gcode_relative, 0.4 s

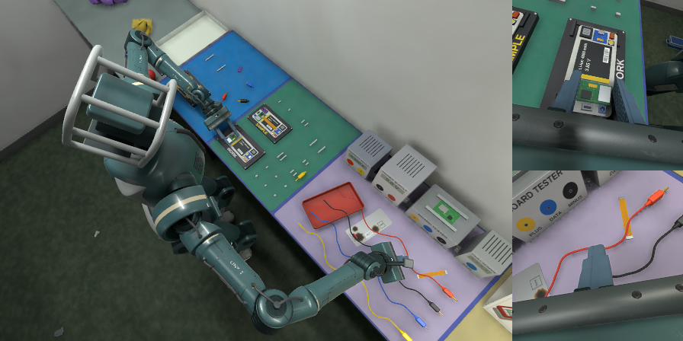R 562 -581 69, 72 -20 -66, -27 -96 -1, 0. L 278 131 36, 17 -80 -57, -98 -21 0, 44. Base. Camera 199 -543 1110, 8 41 -91, 88 -45 -12

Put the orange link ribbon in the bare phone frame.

T1 G91 G1 X22.0 Y-59.2 Z-24.3 A-0.5 B-1.3 C-2.4 S0.0
T2 G91 G1 X0.0 Y0.0 Z0.0 A0.0 B0.0 C0.0 S38.7
